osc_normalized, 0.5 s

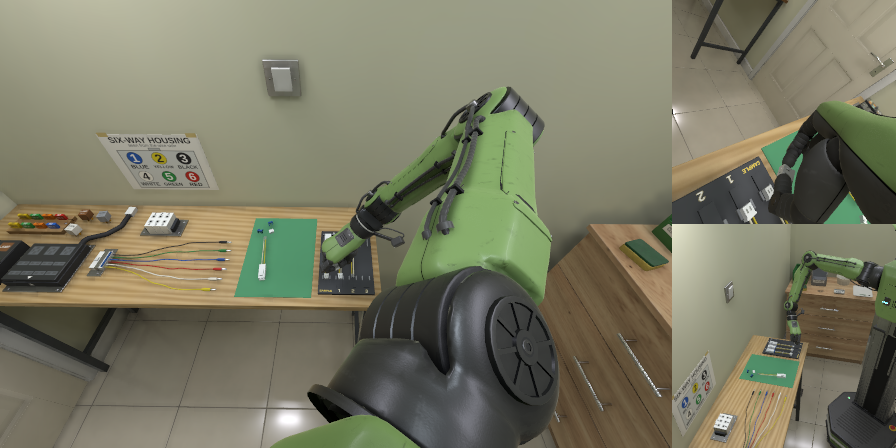R 335 -406 881, 16 1 -99, 44 90 8, 3, tips 18 34 106, 18 58 108, 6 44 65, -10 43 58. Head -55 48. Camera 95 -65 1522, 38 -55 -74, -82 -57 0

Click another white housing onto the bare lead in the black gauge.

[-0.162, -0.122, -0.229, -0.015, 0.011, -0.550, 0.99, 0.000, 0.000, 0.000, 0.000, 0.000, 0.000, 0.000, 0.000, 0.000, 0.000, 0.000, 0.000, 0.000, 0.000]
